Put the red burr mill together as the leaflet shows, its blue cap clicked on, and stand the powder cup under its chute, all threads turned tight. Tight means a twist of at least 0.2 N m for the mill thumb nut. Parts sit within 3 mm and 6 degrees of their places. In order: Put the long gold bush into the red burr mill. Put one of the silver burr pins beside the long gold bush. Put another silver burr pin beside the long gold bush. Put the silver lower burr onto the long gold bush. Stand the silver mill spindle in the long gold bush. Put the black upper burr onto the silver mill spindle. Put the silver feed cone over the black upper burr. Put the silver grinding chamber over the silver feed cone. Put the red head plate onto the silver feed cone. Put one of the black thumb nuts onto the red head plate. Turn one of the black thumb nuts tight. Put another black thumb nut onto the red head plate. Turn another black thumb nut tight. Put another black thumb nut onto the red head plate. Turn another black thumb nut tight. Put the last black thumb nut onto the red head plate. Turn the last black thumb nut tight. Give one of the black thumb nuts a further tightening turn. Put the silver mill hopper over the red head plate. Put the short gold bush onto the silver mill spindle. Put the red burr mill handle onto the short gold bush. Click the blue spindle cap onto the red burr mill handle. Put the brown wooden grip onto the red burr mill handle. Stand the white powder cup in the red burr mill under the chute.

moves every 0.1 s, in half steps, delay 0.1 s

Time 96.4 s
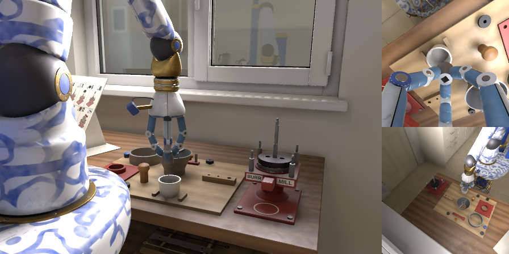C513 R492554435500600501489499599018t500483646i514508646m485509646e455433393

R594442497500506498500
R596442496500506500500
R596446496498504500500
R596448496500504498500
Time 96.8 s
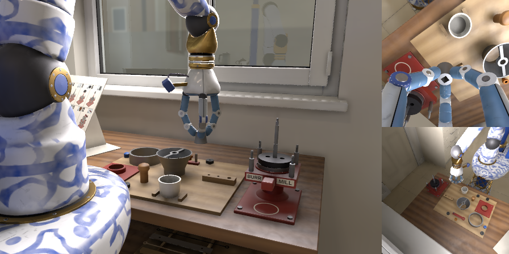C513 R516540434500600501493499600018t500483646i514508646m485509646e461434393

R596448498500504498500
R598450496500504498500
R600454496500504500500
R598462496500504500500e548532528
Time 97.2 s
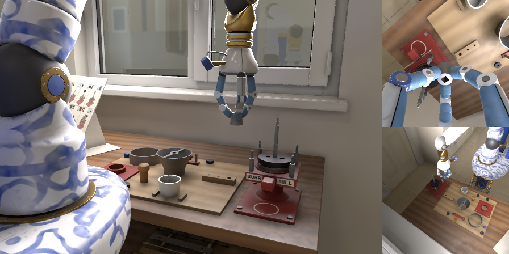C513 R534530433500600500495500600018t500483646i514508646m485509646e470438396

R592472497
R570492498502502498500
R546508498
R520508498
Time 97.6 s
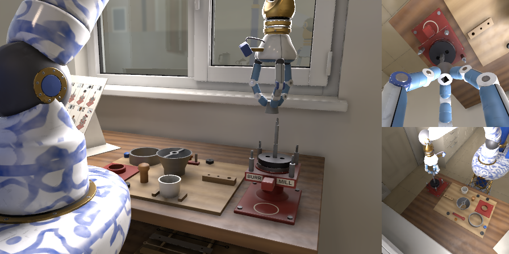C513 R552526432500600500497500600018t500483646i514508646m485509646e480445401

hold
hold
hold
hold
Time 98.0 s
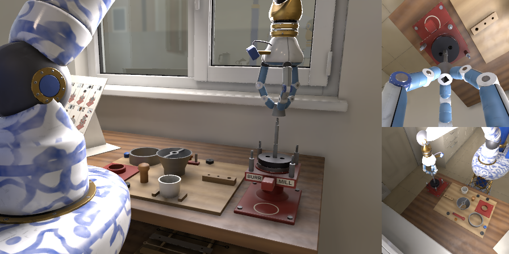C513 R553527432501600501497499600018t500483646i514508646m485509646e480445401

R500502500
R498506502
R498508502
R500510502
